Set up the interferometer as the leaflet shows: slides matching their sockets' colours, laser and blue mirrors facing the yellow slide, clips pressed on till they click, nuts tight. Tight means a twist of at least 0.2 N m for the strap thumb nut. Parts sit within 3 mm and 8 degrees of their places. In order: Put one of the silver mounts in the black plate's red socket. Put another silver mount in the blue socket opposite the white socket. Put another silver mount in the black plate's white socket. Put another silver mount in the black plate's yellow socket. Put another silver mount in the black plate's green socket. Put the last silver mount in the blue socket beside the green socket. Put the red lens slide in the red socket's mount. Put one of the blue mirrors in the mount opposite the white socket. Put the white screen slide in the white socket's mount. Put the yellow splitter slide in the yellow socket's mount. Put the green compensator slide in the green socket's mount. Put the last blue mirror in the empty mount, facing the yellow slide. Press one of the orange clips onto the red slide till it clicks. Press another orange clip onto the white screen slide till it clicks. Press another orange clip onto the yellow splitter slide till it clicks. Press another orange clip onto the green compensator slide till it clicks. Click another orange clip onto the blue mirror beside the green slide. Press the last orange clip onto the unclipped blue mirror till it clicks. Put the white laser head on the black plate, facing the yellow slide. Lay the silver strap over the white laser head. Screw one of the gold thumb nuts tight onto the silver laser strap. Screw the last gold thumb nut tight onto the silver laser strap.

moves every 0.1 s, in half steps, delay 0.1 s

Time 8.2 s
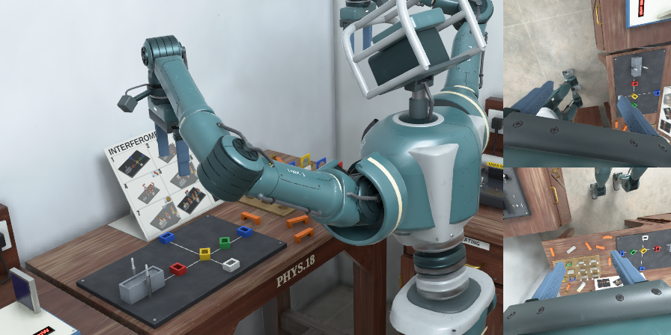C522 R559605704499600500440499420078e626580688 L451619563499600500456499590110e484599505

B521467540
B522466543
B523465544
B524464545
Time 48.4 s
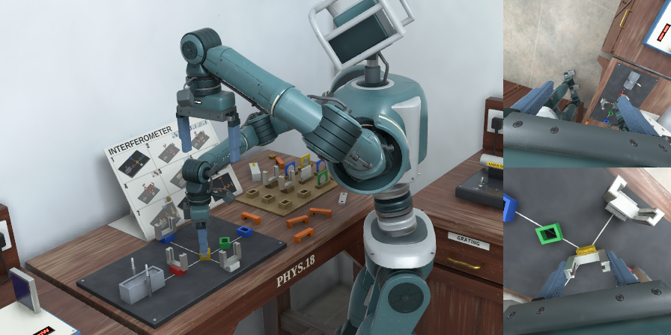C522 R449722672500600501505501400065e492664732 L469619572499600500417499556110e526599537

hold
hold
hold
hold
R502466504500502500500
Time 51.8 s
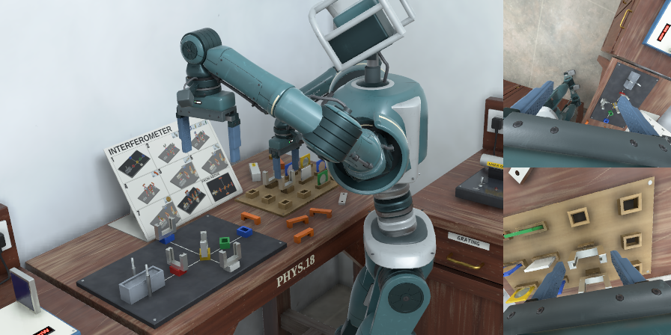C522 R510720776500600500432500426078e576632791 L469619572499600500417499556110e526599537

R500520500
hold
R500500500
hold
R500500500500500500460
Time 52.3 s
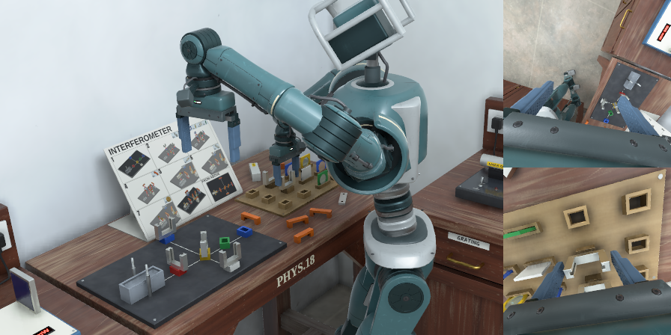C522 R509725777499600500432500426078e574634791 L469619572499600500417499556110e526599537

R500500500500500500460
R500500500500500500460
R500500500500500500460
R500500500500500500490
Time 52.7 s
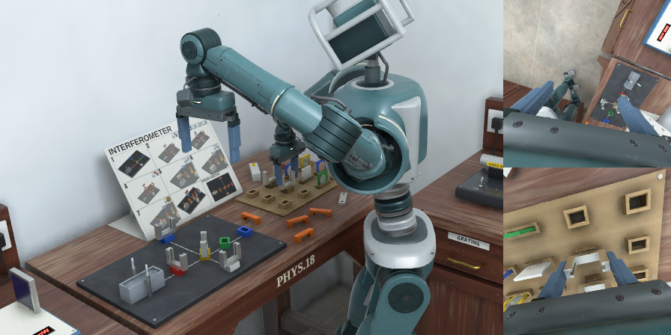C522 R509725777499600500432500426066e574634791 L469619572499600500417499556110e526599537

R500500500500500500490
R500500500500500500490
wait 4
R496466494500498500500
R491434483500494500500
R477418456498486500500
R465422433500478500500
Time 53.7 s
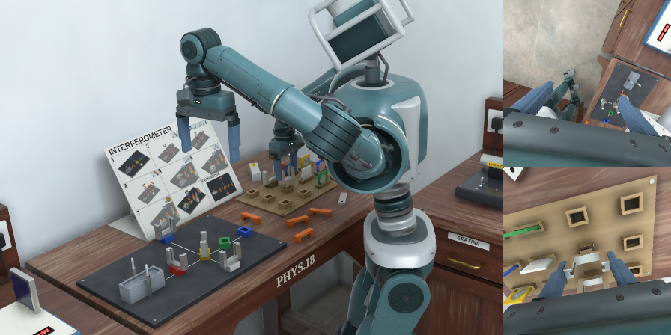C522 R509718775499600500434500425065e576632791 L469619572499600500417499556110e526599537

R454446412500476500500
R447474400500476498500
R444492393500476498500
R444498389500474500500e389550488
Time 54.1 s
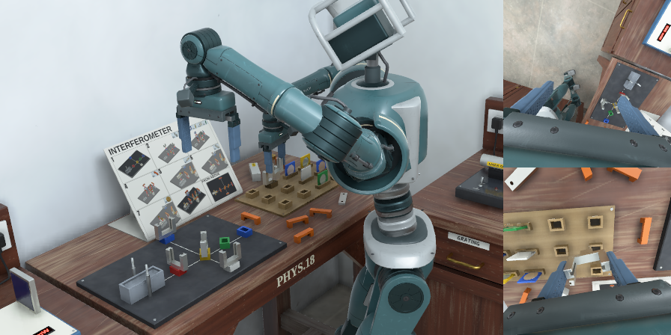C522 R499706757500600500448500415065e565639792 L469619572499600500417499556110e526599537

R446500390500474502500e384546473
R446500392500476502500e385546461
R446502390498476500500e385544449
R444500391498476500500
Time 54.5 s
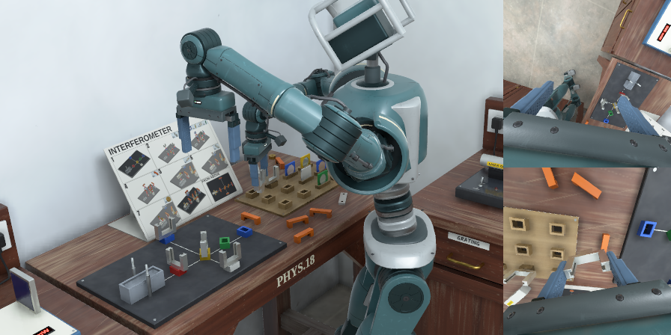C522 R487706734500600501465501406065e539650787 L469619572499600500417499556110e526599537

R446500392500476500500
R446500392500476500500
R446502392500476502500
R448506394498476502500
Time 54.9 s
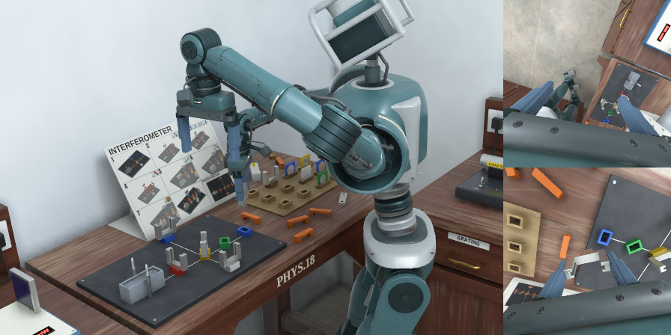C522 R474706710501600501482501402065e515657772 L469619572499600500417499556110e526599537

R455522408498478500500
R463538427500480500500
R474542448500484502500
R482538469498490502500
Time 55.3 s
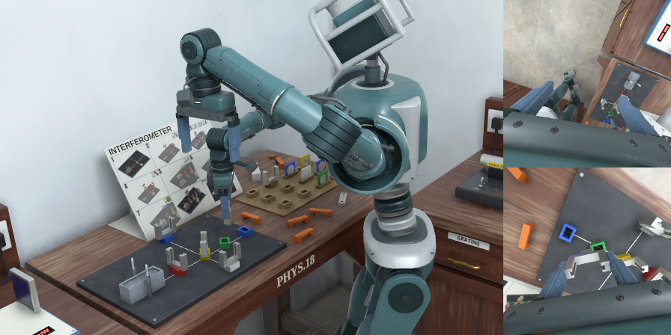C522 R464710690501600501499501400065e501660755 L468619572499600500417499556110e526599537

R493524485498494502500
hold
R500500500500500500500
hold
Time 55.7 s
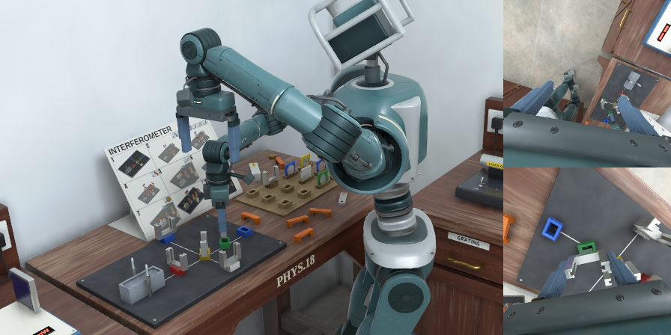C522 R461715686500600501504501400065e500663751 L468619572499600500417499556110e526599537

hold
hold
R500504500
R502508500
R502512498
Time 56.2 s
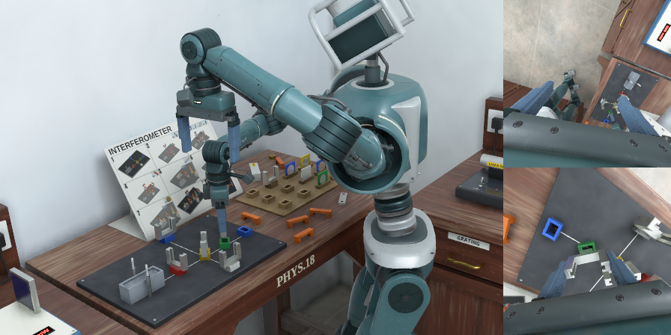C522 R461716686500600501504501400065e500663751 L469619572499600500417499556110e526599537

R500510498
R500510500
R500510502
R500510502
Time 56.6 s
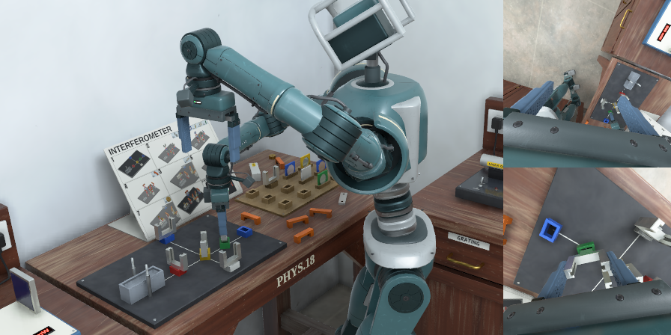C522 R461718686500600501504501400065e500664750 L469619572499600500417499556110e526599537

R500510500
R500510500
R500510500
R500508500
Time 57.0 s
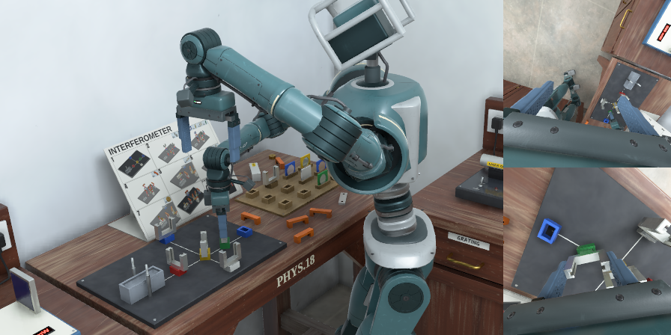C522 R461720686500600501504501400065e500665750 L469619572499600500417499556110e526599537

R500508500
R500508500
R500506500
hold
